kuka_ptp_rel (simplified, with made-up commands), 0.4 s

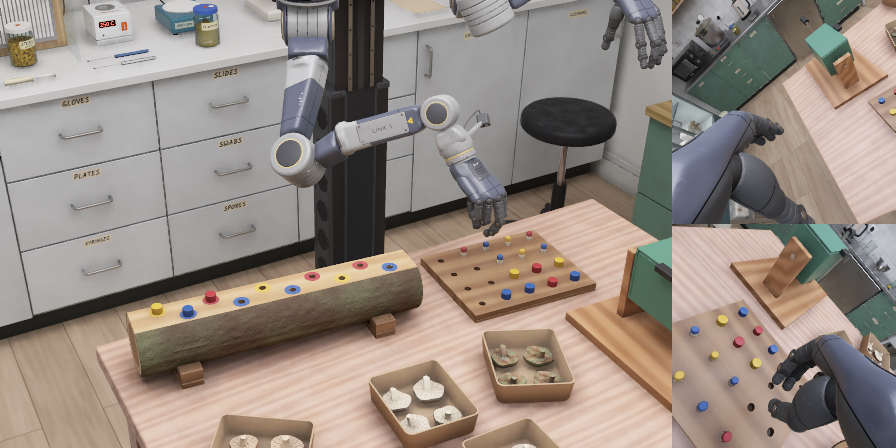R joints 28 48 -67 96 26 -80 33, 531 -59 977, -1 0 -100, 96 27 -1, 16, tips 15 31 125, 24 62 125, 7 62 125, -10 40 66, -22 39 60. L joints -29 104 62 104 -74 -104 -71, 458 320 1237, 0 0 -100, -100 0 0, 96, tips 15 12 123, 21 -106 124, 4 -106 125, -13 -107 122, -28 -104 102. Torso joints 654. Base. Camera 1801 -1053 1915, -76 40 -51, 47 88 -1

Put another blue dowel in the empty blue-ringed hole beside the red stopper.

R: PTP_REL {A1 -5.88, A2 -3.01, A3 -2.27, A4 -6.33, A5 -5.23, A6 6.19, A7 3.16}
R: GRIP(15.2)
L: PTP_REL {A1 -0.07, A2 -0.02, A3 -0.03, A4 0.09, A5 -0.01, A6 0.00, A7 -0.03}
